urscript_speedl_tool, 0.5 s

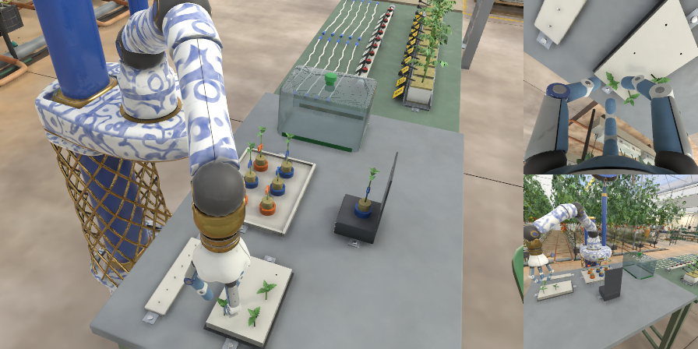R -51 635 421, -1 100 0, 100 1 -9, 36, tips 0 -26 146, 22 13 146, -23 13 147. Base. Camera 719, 2 65 76, 100 -3 0

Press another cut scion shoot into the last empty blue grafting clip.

speedl(in_tool([0.002, 0.000, 0.050, 0.00, 0.00, 0.02]), a=5)
rq_move(195)
set_thumb([0.000, 0.004, 0.000])
set_index([-0.004, -0.002, 0.000])
set_middle([0.004, -0.002, 0.000])
set_base([0.000, 0.000, 0.000])
